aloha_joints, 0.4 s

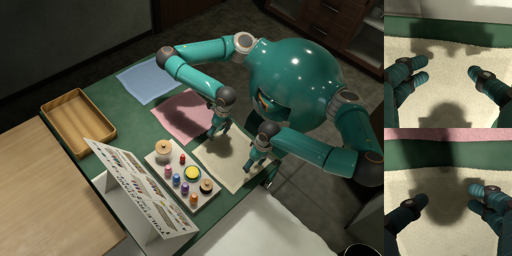R joints 108 59 -67 131 -87 93 100, 371 -95 60, 0 -1 -100, -100 6 0, 49, tips 0 -34 145, 12 32 147, -12 33 147. L joints 132 63 -96 129 -80 71 87, 385 101 60, 0 0 -100, 100 -6 0, 49, tips 0 34 146, 12 -32 147, -12 -32 147. Torso joints 355. Base. Camera 978 268 1057, -45 -37 -81, -69 72 5
[2.310, 1.103, -1.682, 2.256, -1.396, 1.247, 1.521, 0.39, 0.000, 0.034, 0.146, 0.012, -0.032, 0.147, -0.012, -0.032, 0.147, 1.883, 1.024, -1.167, 2.286, -1.512, 1.617, 1.750, 0.39, 0.000, -0.034, 0.145, 0.012, 0.032, 0.147, -0.012, 0.033, 0.147, 0.355, 0.000, 0.000, 0.000]

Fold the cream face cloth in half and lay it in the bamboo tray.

[2.274, 1.077, -1.737, 2.255, -1.473, 1.195, 1.534, 0.39, 0.000, 0.034, 0.146, 0.012, -0.033, 0.147, -0.012, -0.033, 0.147, 1.827, 1.006, -1.210, 2.284, -1.600, 1.586, 1.756, 0.40, 0.000, -0.034, 0.146, 0.012, 0.033, 0.147, -0.012, 0.033, 0.147, 0.355, 0.000, 0.000, 0.000]
